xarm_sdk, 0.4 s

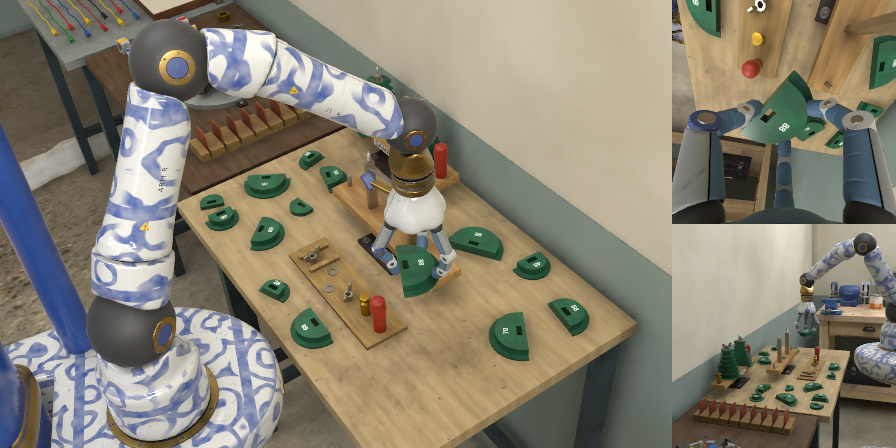R 472 114 153, 1 0 -100, 100 7 1, 55, tips 0 -36 146, 30 18 146, -30 18 146. Base. Camera 242 -750 1040, 10 74 -67, 97 -21 -10
arm.set_servo_cartesian([472.5, 114.4, 152.5, 179.4, 0.3, 93.8])
arm.set_gripper_position(327)
arm.move_thumb(0.0, -35.5, 146.3)
arm.move_index(30.3, 17.8, 146.2)
arm.move_middle(-30.3, 18.2, 146.2)
base.move(0.0, 0.0, 0.0)

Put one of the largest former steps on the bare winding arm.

arm.set_servo_cartesian([498.1, 174.0, 190.5, 179.5, -0.4, 57.2])
arm.set_gripper_position(239)
arm.move_thumb(0.0, -15.4, 139.6)
arm.move_index(6.6, 3.2, 135.8)
arm.move_middle(-7.3, 2.2, 136.2)
base.move(0.1, 0.0, 0.0)
